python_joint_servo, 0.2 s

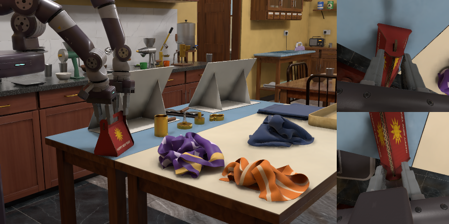R joints -41 68 9 63 21 37 -81, 431 200 933, -7 22 -97, 96 27 -1, 31. L joints 27 33 44 85 23 21 -122, 396 325 935, 4 -13 -99, 96 28 0, 31. Torso joints 847. Base. Camera 1382 -800 1256, -55 81 -21, 83 56 -1
right.servo_j([-0.719, 1.180, 0.152, 1.101, 0.365, 0.640, -1.414])
right.gripper.move(0.031)
left.servo_j([0.469, 0.576, 0.770, 1.487, 0.404, 0.358, -2.137])
left.gripper.move(0.031)
torso.move(0.847)
base.move(0.000, 0.000, 0.000)

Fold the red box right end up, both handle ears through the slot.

right.servo_j([-0.722, 1.188, 0.150, 1.093, 0.370, 0.640, -1.416])
right.gripper.move(0.028)
left.servo_j([0.468, 0.576, 0.771, 1.485, 0.408, 0.359, -2.141])
left.gripper.move(0.030)
